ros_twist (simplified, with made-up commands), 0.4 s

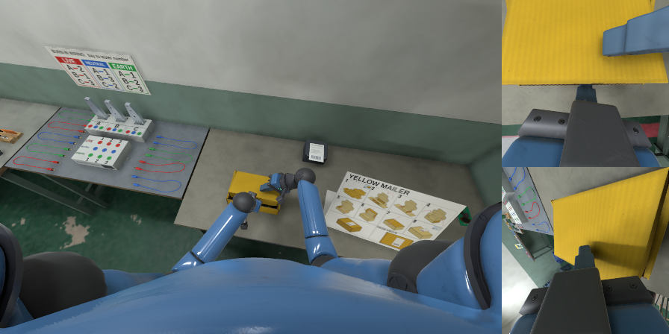R 469 -69 139, 17 65 -74, -18 -72 -67, 0. L 414 -20 102, 34 -16 -93, -41 -91 0, 0. Base. Camera 98 -2 944, 52 -2 -86, -3 -100 0

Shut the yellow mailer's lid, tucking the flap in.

right_twist: {linear: {x: -0.009, y: 0.001, z: -0.020}, angular: {x: 0.00, y: 0.00, z: 0.00}}
right_gripper: {position: 0.000}
left_twist: {linear: {x: -0.014, y: 0.002, z: 0.000}, angular: {x: 0.00, y: 0.00, z: 0.00}}
left_gripper: {position: 0.000}
cmd_vel: {linear: {x: 0.000, y: 0.000}, angular: {z: 0.000}}
